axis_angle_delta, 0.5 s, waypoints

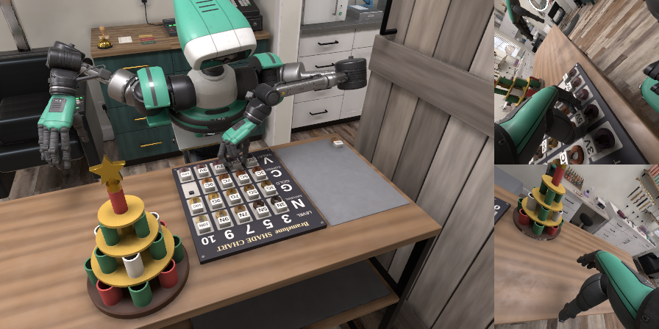R 367 -436 1024, 1 -1 -100, 92 -38 1, 96, tips 15 -12 123, 21 106 124, 4 106 125, -13 107 122, -28 104 102. L 387 -16 898, 17 0 -98, 1 100 0, 30, tips 15 -24 124, 24 -69 126, 6 -69 125, -10 -43 56, -22 -41 51. Base. Camera 1183 -272 1503, -75 28 -60, 35 94 0

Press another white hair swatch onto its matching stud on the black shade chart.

right position: 0.0 0.0 0.0
left position: 0.8 2.3 1.6; rotation: 1.00 -0.07 -0.06 7.2; gripper: 3.7; thumb: 0.0 0.4 0.0; index: 0.0 -0.5 0.0; middle: 0.0 -0.4 0.0; ring: 0.0 0.2 0.8; little: 0.1 0.2 0.6
base: 0.0 0.0 0.0
